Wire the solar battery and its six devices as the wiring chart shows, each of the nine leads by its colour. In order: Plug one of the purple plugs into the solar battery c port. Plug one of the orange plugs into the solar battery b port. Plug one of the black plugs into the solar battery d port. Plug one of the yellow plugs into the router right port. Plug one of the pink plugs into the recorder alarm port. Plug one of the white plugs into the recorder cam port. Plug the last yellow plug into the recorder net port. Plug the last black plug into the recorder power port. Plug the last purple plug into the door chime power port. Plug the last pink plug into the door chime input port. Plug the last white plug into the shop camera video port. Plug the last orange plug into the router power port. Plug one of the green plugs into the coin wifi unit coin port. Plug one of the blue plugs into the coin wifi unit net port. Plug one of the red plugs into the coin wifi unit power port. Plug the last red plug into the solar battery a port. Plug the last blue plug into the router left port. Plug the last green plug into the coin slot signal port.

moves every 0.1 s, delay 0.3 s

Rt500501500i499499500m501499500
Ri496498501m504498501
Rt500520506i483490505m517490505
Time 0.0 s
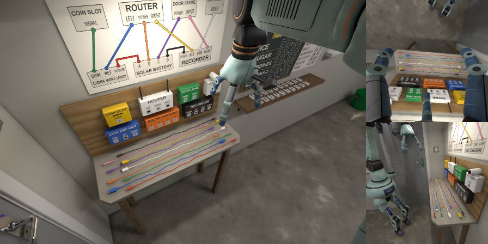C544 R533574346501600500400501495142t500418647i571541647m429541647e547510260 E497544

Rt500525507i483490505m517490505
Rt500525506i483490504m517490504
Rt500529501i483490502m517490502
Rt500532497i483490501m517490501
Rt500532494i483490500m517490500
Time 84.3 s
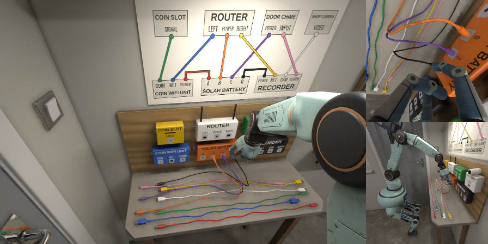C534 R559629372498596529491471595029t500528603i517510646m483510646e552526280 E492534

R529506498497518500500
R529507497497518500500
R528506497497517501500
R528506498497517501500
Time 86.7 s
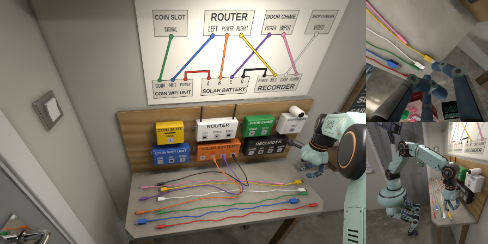C534 R628643366505600501597495523029t500528603i517510646m483510646e583549296 E492534

R492518500500499500500
R489525499
R489529499500499500500
R492526499
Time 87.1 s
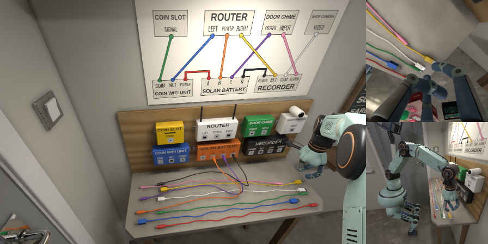C534 R627646366505600501597495523029t500528603i517510646m483510646e583549297 E492534

R496520500
R498515500
R499511500
R500506500
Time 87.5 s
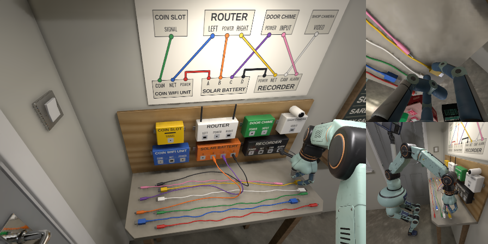C534 R623657366505600501597495524029t500528603i517510646m483510646e582552299 E492534

hold
Ri499500501m501500501
Ri498500502m501500502
Rm502500502
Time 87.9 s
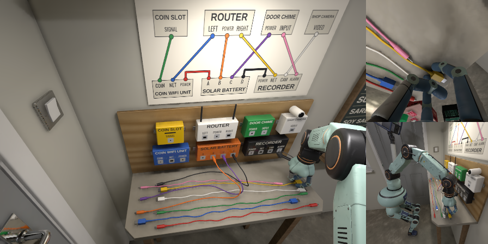C534 R623661366505600501597495524029t500528603i517510646m483510646e582554300 E492534

R500500499
R499499499m502501501
Ri499501499m501501500
R500500501i501500499m499500498
Rm496500498
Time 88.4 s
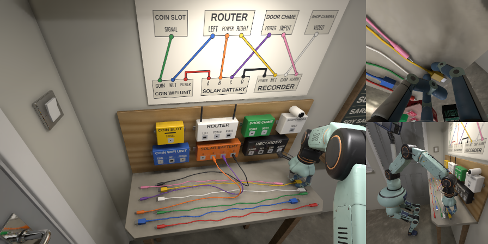C534 R623660366505600501597495525028t500529603i516509648m484509648e582554300 E492534

Rm498499498
R500500500m499500500
hold
Rm501500501
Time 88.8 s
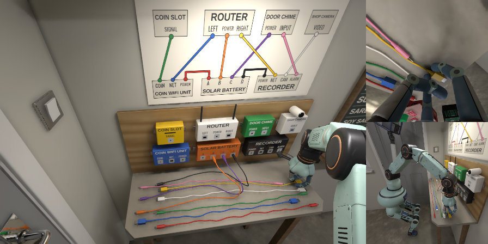C534 R622660366505600501597495524028t500528603i516510647m484510646e582554300 E492534

R500499500
R500498500
hold
hold
Ri497498500m503498500
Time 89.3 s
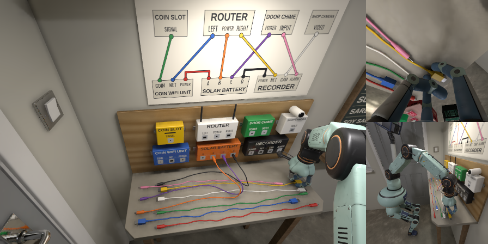C534 R622660366505600501597495524028t500528603i517510647m483509647e582554300 E492534

Ri489493497m511494497
Ri488493496m511494496
Ri488493495m512493495
hold
Ri490496495m511495495
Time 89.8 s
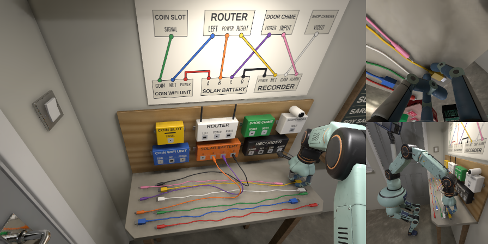C534 R622660366505600501597495524023t500529603i513507647m487507646e582553300 E492534

Ri486496492m513496493
Ri484497491m515497492
Rt500500498i482499490m517498490
Rt500499497i481501489m518500489
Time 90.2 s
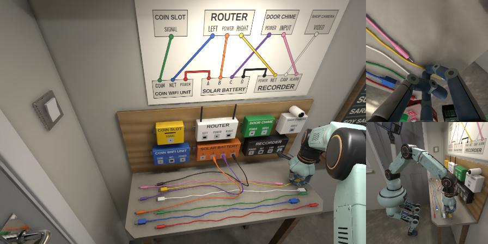C534 R622660366505600501597495524012t500528603i507501644m493502644e582553300 E492534

Ri480502489m519501489
hold
hold
hold
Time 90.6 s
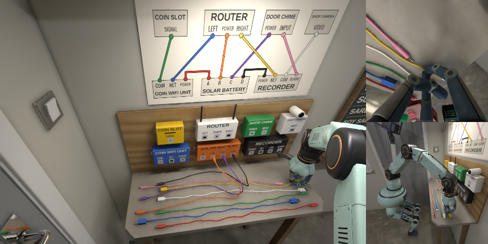C534 R622660366505600501597495524011t500528601i506501644m494501644e582553300 E492534

R500491500
R499481500500499500500
R496471499500496500500
R492465499500492500500
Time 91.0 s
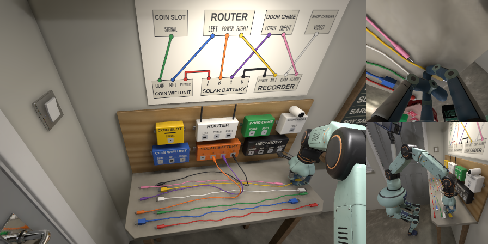C534 R622660366505600501597495524011t500527600i506503644m494504645e582553300 E492534

R486463498500487500500
R481466498499483501500
R475470497499481501500
R471474497499481501500
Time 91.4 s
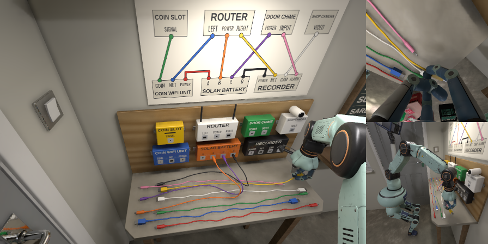C534 R621648366505600502595495531011t500527600i506503645m494504645e579547296 E492534

R468478496500482500500
R466481496500482500500
R465482496499482501500
R464481497499481501500
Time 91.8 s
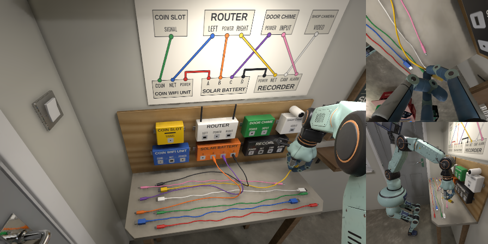C534 R610635364504600502583496555011t500527600i506503645m494504645e573538291 E492534

R464482496499481501500
R463482496499482501500
R464482496499482501500
R465482497499481501500
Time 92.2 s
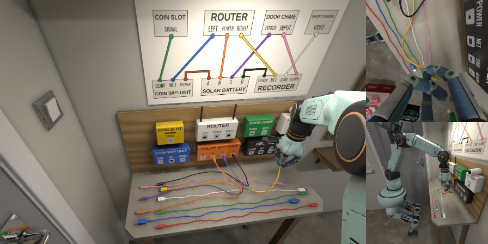C534 R595626362503600503565496576011t500527600i506503645m494504645e565531285 E492534

R464482496499481501500t500500499i492495494m510494494
R464482496500482500500i488493491m513492491
R464481496500482500500t500500501i486492490m514492490
R464481496499481501500i484496490m516495490
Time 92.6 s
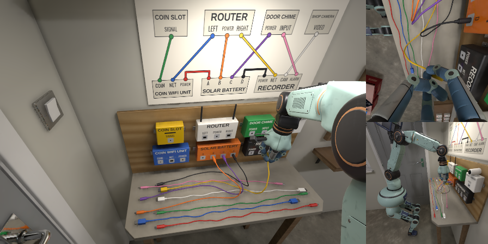C534 R579618361501600503541497591011t500527600i506503645m494504645e558526280 E492534

R464482497499481501500t500501502i482500490m518499490
R465483499499483501500i481502489m519502489
R468486508499485500500
R472489518500487500500
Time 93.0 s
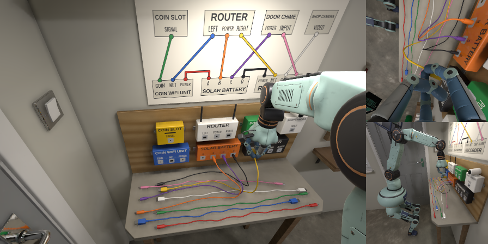C534 R563610359501600502514497599011t500527600i506498643m494498643e552522275 E492534

R482495522500492501500t500499499i493500497m507500497
R492499521500497501500t500499498i488499494m511499494
R498500512i484499491m515498491
R499500504i482500490m517498490
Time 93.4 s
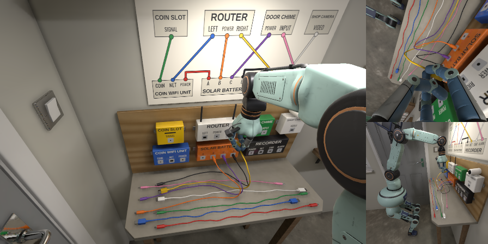C534 R549604362500600502490498599011t500528601i506501644m494501644e549523276 E492534

Ri481501489m518499489
Rt500500501i480502489m519500489
R501501500
R501503502500499499500
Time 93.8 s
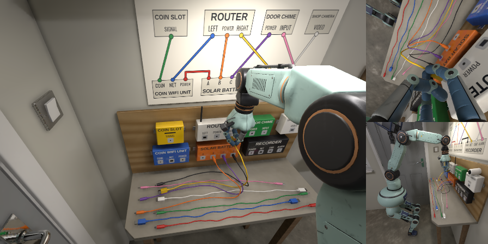C534 R547603367500600502487498599010t500527599i506501644m494501644e548526281 E492534

R501505505
R502507506501499499500
R502508505501500498500
R502505504
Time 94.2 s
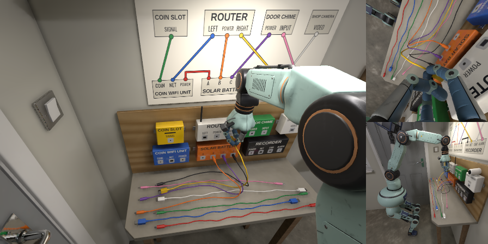C534 R547604368500600502487498599011t500527600i506503644m494504644e548526281 E492534

R502503505
hold
hold
hold
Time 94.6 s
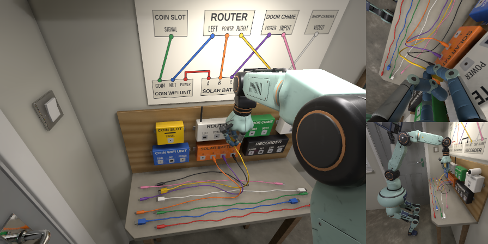C534 R548606370502600503486498599011t500528600i506504644m494504644e548528283 E492534

hold
R500501500
R500500499
R500500498
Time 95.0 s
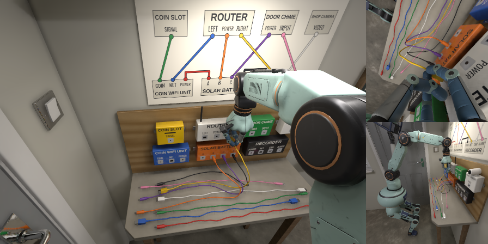C534 R548607371502600502486498599011t500528600i506503644m494503644e548529284 E492534

R500500497
hold
hold
hold
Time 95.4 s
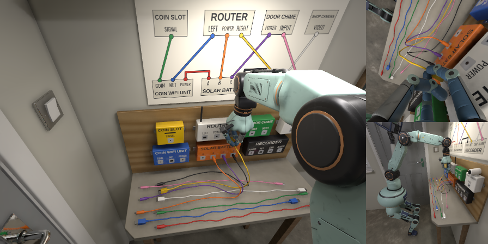C534 R548607370502600503486498599011t500527600i506504644m494504644e548528283 E492534

R500501501
R501502503
R501502505
R500502505
R499500505501499500500
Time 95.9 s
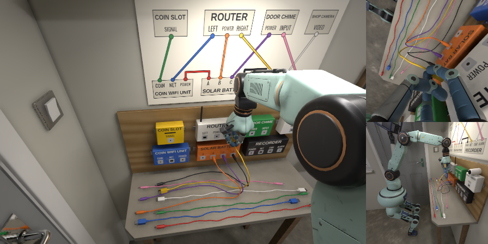C534 R548607370502600503486498599012t500528600i506504644m494504644e548528283 E492534

R499498504504499501500
R498496503508500502500
R498495502512500502500
R498495501514500502500
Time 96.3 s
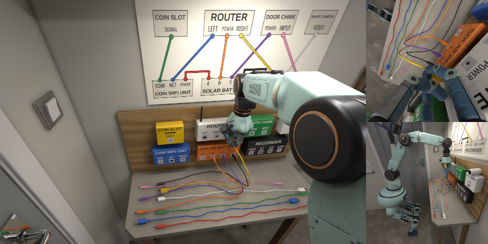C534 R548608371502600503486498599010t500527600i506502644m494502644e548529285 E492534

R498495502514500502500
R498495502514500502500i491501496m509502496
R498496504509500502500i486503494m514503494
R499498505t500501501i482503492m517504492
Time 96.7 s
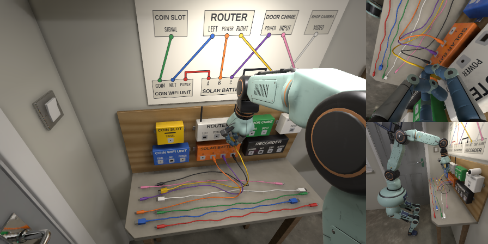C534 R548607371499599517486483598010t500528600i506500643m494500643e548524277 E492534

Ri481503490m519503490
Rt500501502i481502490m519503490
Rt500500501i481502489m519502489
hold
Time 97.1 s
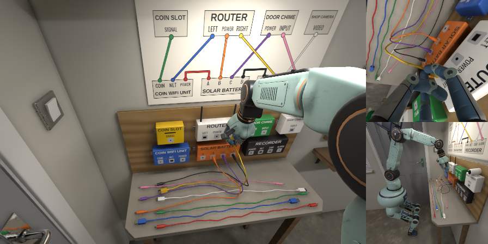C534 R547605372497596528486471595012t500528601i506497643m494497643e548520271 E492534

hold
R500500505
R500499506
hold
hold
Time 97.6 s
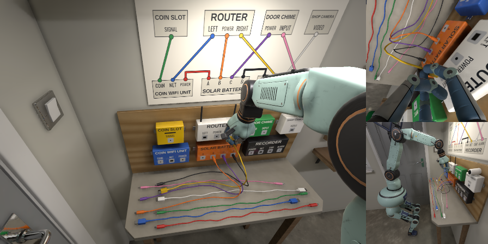C534 R547605372497596529486471595013t500528602i506496642m494496642e548520271 E492534

hold
R501500499
R501500494
R501500492499500500500
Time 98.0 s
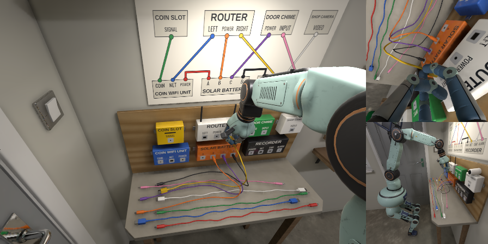C534 R547605373497596528486471595014t500528602i506495642m493494641e548521272 E492534

R501499492496501499500
R501498495494501499500
R500498498494500499500
R500498500494500500500
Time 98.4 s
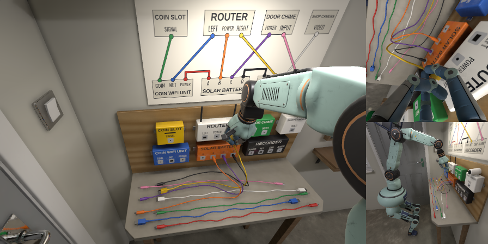C534 R547605370497596528486471595011t500528602i506500643m494499643e548519270 E492534

R500499500494500500500
R500499499493501499500
R499498499493501499500
R499499500494500500500
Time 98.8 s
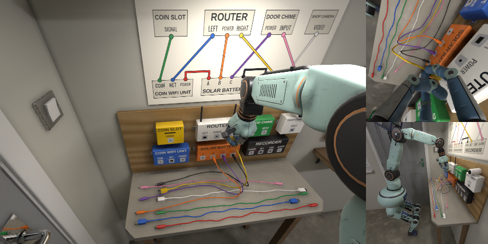C534 R547604369498598520487480597011t500528602i506500643m494500643e548521272 E492534

R499499500494500500500
R500499500494500499500
R500499500494500499500
hold
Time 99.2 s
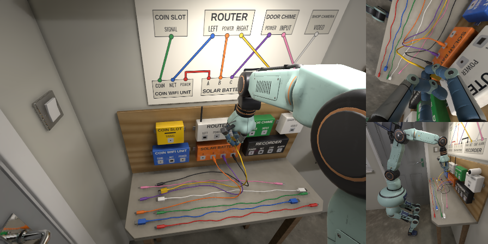C534 R547604368499599510487490599011t500528602i506500643m494500643e548523277 E492534

hold
R500499500
hold
R500500499
